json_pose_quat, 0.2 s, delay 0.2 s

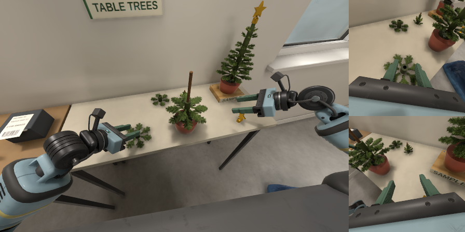R 524 -321 914, 53 63 -57, 77 -64 0, 66. L 491 118 864, 59 -55 -59, -68 -73 0, 44. Base. Head -8 50. Camera 202 -11 1272, 64 -9 -77, -14 -99 0
{"right": {"position": [0.524, -0.321, 0.914], "rotation": [0.193, -0.804, -0.375, -0.419], "gripper": 0.066}, "left": {"position": [0.491, 0.118, 0.864], "rotation": [0.167, 0.830, -0.326, 0.420], "gripper": 0.044}, "base": [0.000, 0.000, 0.000], "head": [-0.138, 0.872]}

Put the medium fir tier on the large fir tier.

{"right": {"position": [0.524, -0.321, 0.913]}, "left": {"position": [0.498, 0.114, 0.839], "gripper": 0.040}}
